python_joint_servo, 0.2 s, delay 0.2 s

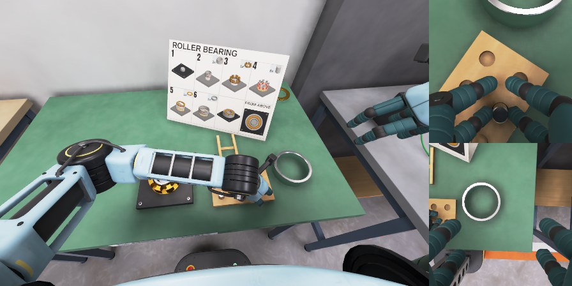R joints 78 108 -43 136 110 -95 120, 322 -359 280, 31 2 -95, 6 -100 0, 78, tips 19 -48 131, 19 47 131, -19 47 131, -19 -47 131. L joints 66 5 -91 111 -132 79 -39, 316 -149 40, 23 -35 -91, -83 -56 1, 7, tips 18 12 130, 19 -11 130, -19 -15 130, -19 15 130. Torso joints 707. Base. Camera 126 -9 538, 59 -5 -80, -9 -100 0
right.servo_j([1.366, 1.881, -0.755, 2.375, 1.922, -1.666, 2.086])
right.gripper.move(0.078)
right.move_thumb(0.019, -0.048, 0.131)
right.move_index(0.019, 0.047, 0.131)
right.move_middle(-0.019, 0.047, 0.131)
right.move_ring(-0.019, -0.047, 0.131)
left.servo_j([1.156, 0.081, -1.596, 1.942, -2.310, 1.379, -0.684])
left.gripper.move(0.007)
left.move_thumb(0.018, 0.012, 0.130)
left.move_index(0.019, -0.011, 0.130)
left.move_middle(-0.019, -0.015, 0.130)
left.move_ring(-0.019, 0.015, 0.130)
torso.move(0.707)
base.move(0.000, 0.000, 0.000)

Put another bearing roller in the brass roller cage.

right.gripper.move(0.079)
left.servo_j([1.168, 0.080, -1.580, 1.952, -2.293, 1.395, -0.683])
left.gripper.move(0.000)
left.move_thumb(0.018, 0.010, 0.130)
left.move_index(0.019, -0.008, 0.128)
left.move_middle(-0.019, -0.008, 0.128)
left.move_ring(-0.019, 0.008, 0.128)
